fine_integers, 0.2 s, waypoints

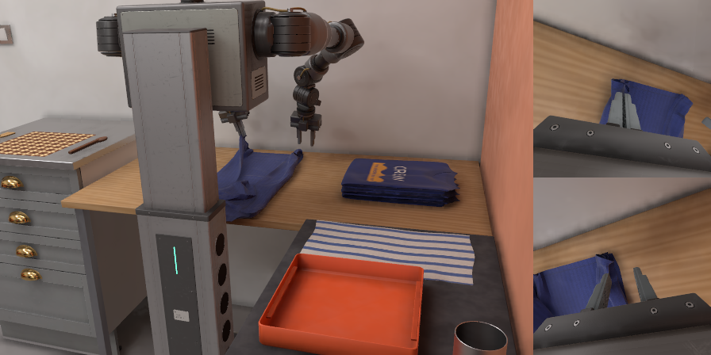R 645 -155 79, 33 9 -94, -3 -99 -11, 40. L 661 116 95, 33 -18 -93, 3 -98 20, 2. Base. Camera -1286 -639 628, 89 30 -33, 31 -95 -4
64453,-15455,7869,-29974,780,-5006,4000,66066,11636,9542,29075,980,4818,234,0,0,0

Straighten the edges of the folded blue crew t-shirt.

64436,-15457,7869,-29976,781,-5007,4000,65763,12938,9781,28728,1042,4775,0,-13,0,-4
